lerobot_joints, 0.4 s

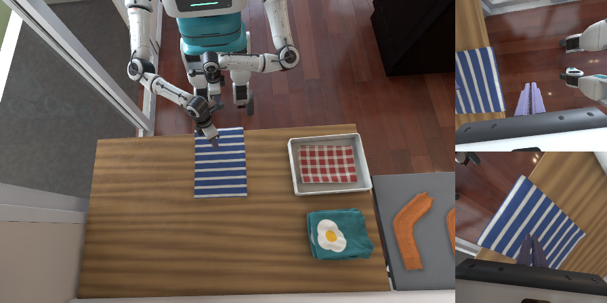R joints 62 9 -66 71 50 -83 -64, 582 -12 864, 25 12 -96, 85 45 27, 6. L joints 58 15 -78 110 57 -102 -1, 358 7 861, 8 0 -100, -100 -4 -8, 5. Torso joints 397. Base. Camera 946 100 1899, -30 -5 -95, 4 100 -7
{"right_j1.pos": 62.3, "right_j2.pos": 9.4, "right_j3.pos": -65.8, "right_j4.pos": 70.9, "right_j5.pos": 50.5, "right_j6.pos": -83.2, "right_j7.pos": -64.1, "right_grip.pos": 4, "left_j1.pos": 58.4, "left_j2.pos": 14.9, "left_j3.pos": -78.1, "left_j4.pos": 109.5, "left_j5.pos": 57.2, "left_j6.pos": -101.9, "left_j7.pos": -0.6, "left_grip.pos": 4, "t1.pos": 397.1, "forward.pos": 0.0, "left.pos": 0.0, "turn_left.pos": 0.0}

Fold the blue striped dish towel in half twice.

{"right_j1.pos": 52.4, "right_j2.pos": 24.2, "right_j3.pos": -67.4, "right_j4.pos": 100.6, "right_j5.pos": 36.1, "right_j6.pos": -79.3, "right_j7.pos": -46.6, "right_grip.pos": 13, "left_j1.pos": 59.7, "left_j2.pos": 22.6, "left_j3.pos": -86.4, "left_j4.pos": 122.4, "left_j5.pos": 41.5, "left_j6.pos": -97.7, "left_j7.pos": 2.5, "left_grip.pos": 13, "t1.pos": 396.1, "forward.pos": 0.0, "left.pos": 0.0, "turn_left.pos": 0.0}
